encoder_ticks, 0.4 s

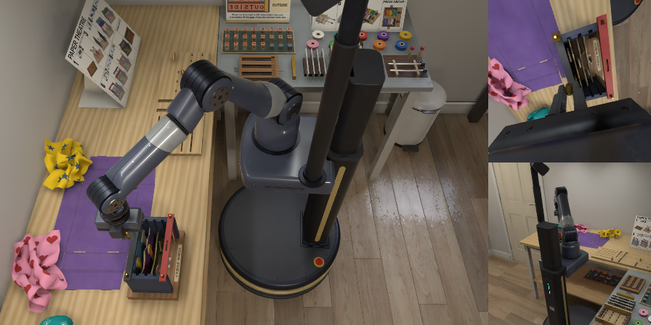R joints -47 51 57 0 72 -46, 454 425 230, 1 0 -100, -100 -6 -1, 15. Torso joints 579. Base. Camera 104 876 1293, 4 -56 -83, -100 -7 0
1511,2631,2693,2045,2862,1526,15,579,0,0,2048

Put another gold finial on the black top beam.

1446,2766,2472,2046,2944,1589,0,580,0,0,2048
